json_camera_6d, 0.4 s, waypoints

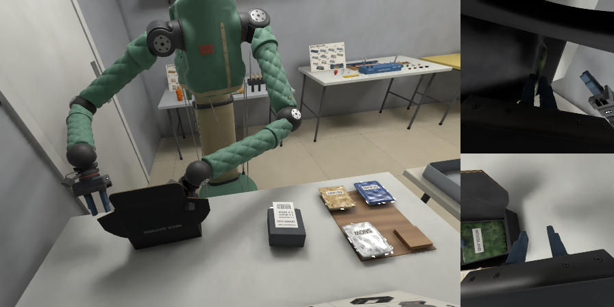R -470 207 752, 25 96 11, -96 26 -5, 36. L -247 208 781, -66 68 33, -73 -48 -48, 10. Base. Camera 709, -8 -81 -58
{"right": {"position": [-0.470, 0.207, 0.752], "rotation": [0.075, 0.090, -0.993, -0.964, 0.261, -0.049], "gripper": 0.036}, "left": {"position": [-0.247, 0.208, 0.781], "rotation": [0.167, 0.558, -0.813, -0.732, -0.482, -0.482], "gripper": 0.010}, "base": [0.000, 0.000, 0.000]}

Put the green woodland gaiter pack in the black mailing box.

{"right": {"position": [-0.470, 0.207, 0.752], "rotation": [0.075, 0.090, -0.993, -0.964, 0.261, -0.049], "gripper": 0.036}, "left": {"position": [-0.239, 0.242, 0.804], "rotation": [0.182, 0.557, -0.810, -0.729, -0.476, -0.491], "gripper": 0.073}, "base": [0.000, 0.000, -0.001]}
